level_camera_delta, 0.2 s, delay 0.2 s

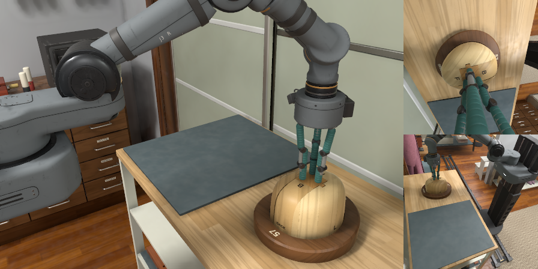R 235 462 711, -1 100 1, -41 1 -91, 25. Base. Camera 612, -2 44 90, 100 5 0

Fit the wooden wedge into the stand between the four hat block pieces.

R501438500500500500545 B500500500
